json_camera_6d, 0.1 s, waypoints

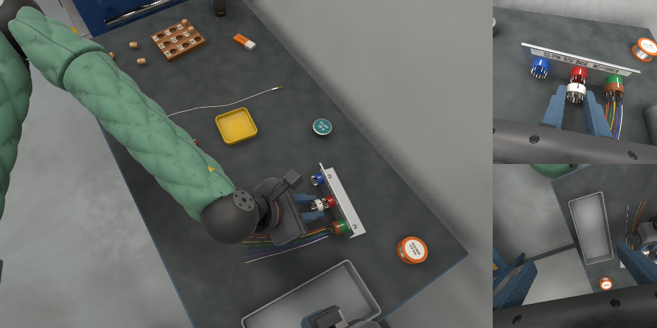R 92 214 296, 1 44 90, -41 -82 40, 110. L 132 86 616, 75 3 66, 33 85 -42, 24. Camera 622, -1 -43 -90
{"right": {"position": [0.092, 0.214, 0.296], "rotation": [-0.912, 0.373, -0.172, -0.411, -0.819, 0.402], "gripper": 0.110}, "left": {"position": [0.132, 0.086, 0.616], "rotation": [0.569, -0.531, -0.628, 0.327, 0.847, -0.420], "gripper": 0.024}}

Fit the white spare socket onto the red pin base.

{"right": {"position": [0.093, 0.214, 0.297], "rotation": [-0.912, 0.373, -0.172, -0.411, -0.819, 0.401], "gripper": 0.110}, "left": {"position": [0.138, 0.084, 0.617], "rotation": [0.570, -0.531, -0.627, 0.328, 0.847, -0.419], "gripper": 0.000}}
